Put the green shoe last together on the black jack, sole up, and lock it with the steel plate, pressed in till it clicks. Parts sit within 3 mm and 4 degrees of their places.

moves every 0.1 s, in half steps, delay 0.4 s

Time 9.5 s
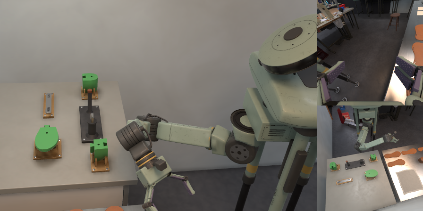C536 R534745464560556443425516436120e511761573

hold
R500494500
R500480500e500480500
R500466500e500464500
R500458500e500458500
R500466500e500464500
R500476500e500476500
Re500490498
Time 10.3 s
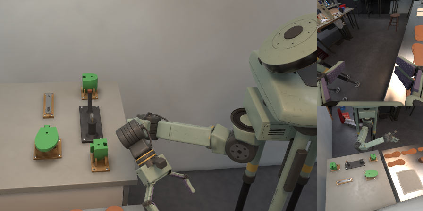C536 R534741464560556443425516436120e511757573

hold
hold
hold
hold
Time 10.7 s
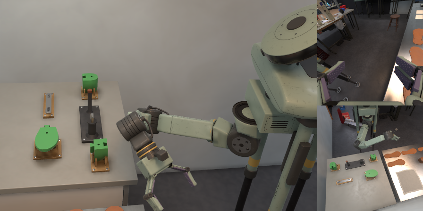C536 R534736464560556443425516436120e511752573

R493480521505502509500
R489462541512504518500
R486462551517506526500
R487478545521508529500
R487490539521508531500
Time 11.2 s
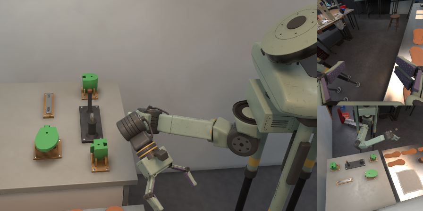C536 R533734466559558444424516437120e511750574

R487492539521508531500
R487492539520508533500
R487494539520510533500
R487494539518510532500
